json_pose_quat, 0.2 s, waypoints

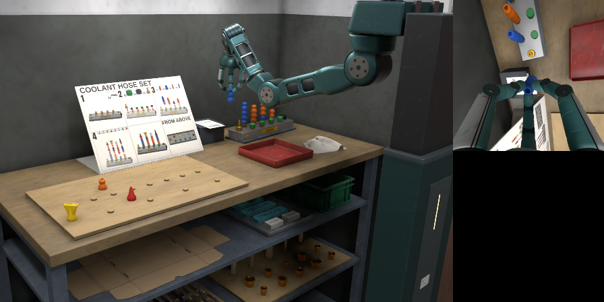R 683 -18 219, 16 -14 -98, -75 62 -21, 13, tips 0 -15 152, 13 7 152, -13 7 152. Base. Camera -670 1165 548, 72 -62 -31, -65 -76 2
{"arm": {"position": [0.683, -0.018, 0.219], "rotation": [0.042, -0.423, 0.900, -0.095], "gripper": 0.013, "thumb": [0.000, -0.015, 0.152], "index": [0.013, 0.007, 0.152], "middle": [-0.013, 0.007, 0.152]}, "base": [0.000, 0.000, 0.000]}

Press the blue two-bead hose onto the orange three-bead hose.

{"arm": {"position": [0.697, -0.074, 0.220], "rotation": [0.040, -0.402, 0.910, -0.096], "gripper": 0.021, "thumb": [0.000, 0.011, 0.136], "index": [-0.019, -0.011, 0.126], "middle": [0.019, -0.011, 0.126]}}
